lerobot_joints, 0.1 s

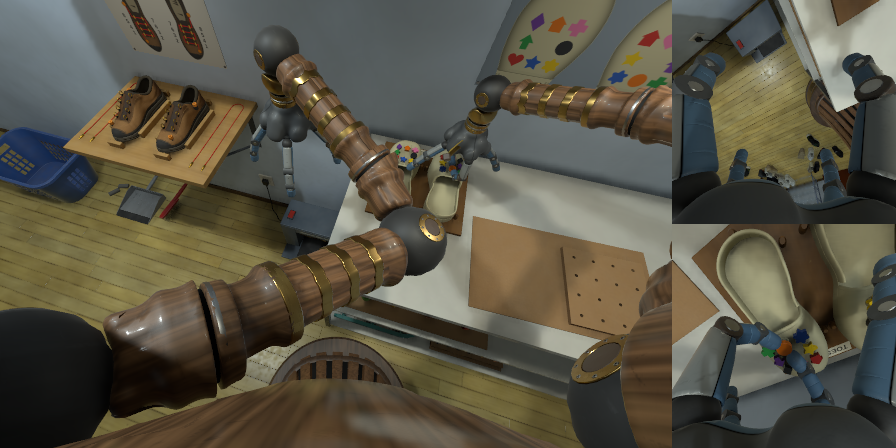R joints 48 87 -114 85 88 -65 37, 732 -352 108, 0 0 -100, 100 2 0, 19, tips 0 -19 163, 137 0 165, 0 19 163, -137 0 165. L joints -63 66 80 110 -70 -107 48, 634 126 258, 0 0 -100, 0 -100 0, 195, tips 0 110 179, 110 0 179, 0 -110 179, -110 0 179. Torso joints 432. Base. Camera 104 -2 858, 48 2 -88, 4 -100 0
{"right_j1.pos": 48.3, "right_j2.pos": 86.7, "right_j3.pos": -114.4, "right_j4.pos": 85.4, "right_j5.pos": 88.0, "right_j6.pos": -65.1, "right_j7.pos": 37.3, "right_grip.pos": 10, "right_thumb_x.pos": 0.0, "right_thumb_y.pos": -18.9, "right_thumb_z.pos": 163.1, "right_index_x.pos": 136.9, "right_index_y.pos": 0.0, "right_index_z.pos": 164.9, "right_middle_x.pos": -0.1, "right_middle_y.pos": 19.5, "right_middle_z.pos": 162.7, "right_ring_x.pos": -136.7, "right_ring_y.pos": 0.0, "right_ring_z.pos": 164.6, "left_j1.pos": -62.9, "left_j2.pos": 66.4, "left_j3.pos": 79.8, "left_j4.pos": 109.9, "left_j5.pos": -70.0, "left_j6.pos": -106.8, "left_j7.pos": 48.1, "left_grip.pos": 100, "left_thumb_x.pos": 0.0, "left_thumb_y.pos": 109.7, "left_thumb_z.pos": 178.9, "left_index_x.pos": 109.8, "left_index_y.pos": 0.0, "left_index_z.pos": 178.8, "left_middle_x.pos": 0.0, "left_middle_y.pos": -109.8, "left_middle_z.pos": 178.8, "left_ring_x.pos": -109.8, "left_ring_y.pos": 0.0, "left_ring_z.pos": 178.8, "t1.pos": 432.1, "forward.pos": 0.0, "left.pos": 0.0, "turn_left.pos": 0.0}

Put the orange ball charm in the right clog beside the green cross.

{"right_j1.pos": 48.0, "right_j2.pos": 86.9, "right_j3.pos": -115.2, "right_j4.pos": 85.2, "right_j5.pos": 88.3, "right_j6.pos": -64.2, "right_j7.pos": 37.4, "right_grip.pos": 8, "right_thumb_x.pos": 0.0, "right_thumb_y.pos": -17.6, "right_thumb_z.pos": 162.5, "right_index_x.pos": 137.1, "right_index_y.pos": 0.0, "right_index_z.pos": 164.5, "right_middle_x.pos": -0.1, "right_middle_y.pos": 17.7, "right_middle_z.pos": 161.5, "right_ring_x.pos": -136.6, "right_ring_y.pos": 0.0, "right_ring_z.pos": 164.7, "left_j1.pos": -62.9, "left_j2.pos": 66.4, "left_j3.pos": 79.8, "left_j4.pos": 109.9, "left_j5.pos": -70.1, "left_j6.pos": -106.8, "left_j7.pos": 48.0, "left_grip.pos": 100, "left_thumb_x.pos": 0.0, "left_thumb_y.pos": 109.7, "left_thumb_z.pos": 178.9, "left_index_x.pos": 109.8, "left_index_y.pos": 0.0, "left_index_z.pos": 178.8, "left_middle_x.pos": 0.0, "left_middle_y.pos": -109.8, "left_middle_z.pos": 178.8, "left_ring_x.pos": -109.8, "left_ring_y.pos": 0.0, "left_ring_z.pos": 178.8, "t1.pos": 431.4, "forward.pos": 0.0, "left.pos": 0.0, "turn_left.pos": 0.0}
